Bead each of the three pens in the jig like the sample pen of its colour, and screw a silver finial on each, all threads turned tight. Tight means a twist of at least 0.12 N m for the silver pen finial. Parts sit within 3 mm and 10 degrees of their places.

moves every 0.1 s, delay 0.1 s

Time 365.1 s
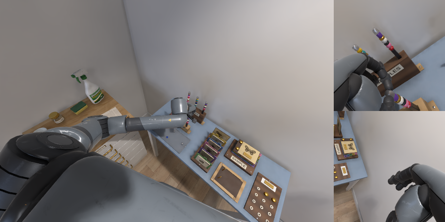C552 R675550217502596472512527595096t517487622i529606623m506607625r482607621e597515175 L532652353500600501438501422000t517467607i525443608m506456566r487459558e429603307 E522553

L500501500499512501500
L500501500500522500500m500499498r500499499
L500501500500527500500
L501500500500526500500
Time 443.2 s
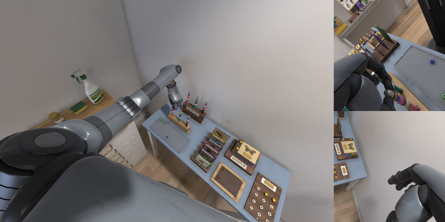C552 R675550217502596472512527595096t517487622i529606623m506607625r482607621e597515175 L510652374501600500446500584000t517467607i525444609m506455564r486457557e458592320 E522553

hold
Lt502495498i500506496
L501501500500498500500t501498500i500502499
L500501501500497500500t500501500i500499500
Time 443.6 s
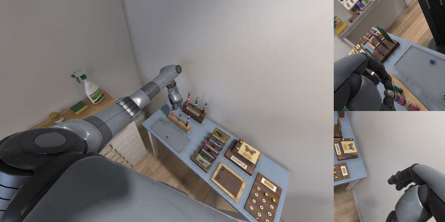C552 R675550217502596472512527595096t517487622i529606623m506607625r482607621e597515175 L510652374500600500446500584001t517467607i525444609m506455564r486457557e458592320 E522553

L500501503500494500500t500501500i500499500
L499500503500476500500t500502499i500498500
L499500502500457500500t500502500i500498500
L497500501500448500500t501505500i501493500m500500502r500501501
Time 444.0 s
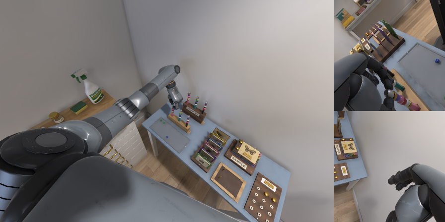C552 R675550217501596472512527595096t517487622i529606623m506607625r482607621e597515174 L510652374500600500426500567004t516469607i525442609m506455564r486457557e451599315 E522553

L497499500500446500500m500501505r500501505
L498499500501446499500t500502500m500500506r500501505e483534456
L499499500501447499500t500499500i500499500m500500506r500501506
L499499500501447500500m500500505r500501505
